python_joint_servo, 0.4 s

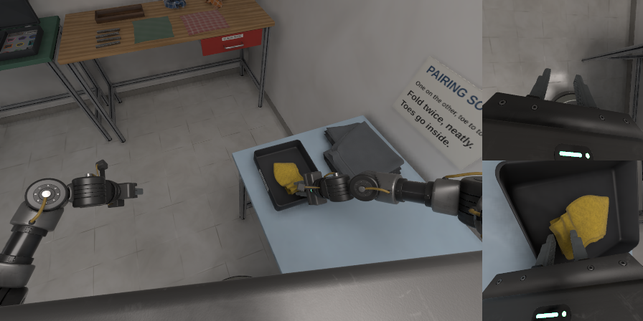R joints 39 49 -87 92 -14 -24 2, 488 -270 845, 45 31 -84, 86 9 50, 28. L joints 11 35 -14 100 -66 -53 88, 497 334 920, 42 -9 -90, -3 -100 9, 44. Torso joints 940. Base. Head -6 56. Camera 121 -7 1624, 55 -6 -83, -10 -99 0
right.servo_j([0.673, 0.847, -1.515, 1.600, -0.243, -0.424, 0.042])
right.gripper.move(0.028)
left.servo_j([0.196, 0.606, -0.237, 1.748, -1.158, -0.927, 1.527])
left.gripper.move(0.044)
torso.move(0.940)
base.move(0.000, 0.000, 0.000)
head.move(-0.104, 0.979)

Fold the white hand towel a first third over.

right.servo_j([0.679, 0.909, -1.509, 1.701, -0.288, -0.451, 0.075])
right.gripper.move(0.029)
